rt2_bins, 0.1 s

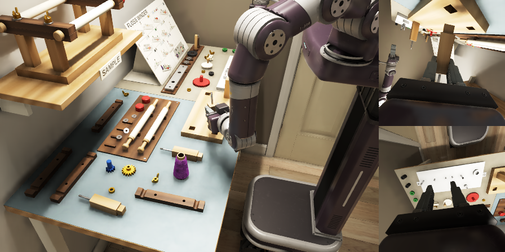R 313 -317 199, -1 0 -100, -1 100 0, 42. L 400 212 126, 48 -83 -28, 84 53 -13, 27. Base. Camera 278 1011 700, 19 -76 -63, -97 -25 1

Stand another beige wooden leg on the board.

0 128 128 128 128 128 128 140 127 126 127 129 122 106 254 128 128 128
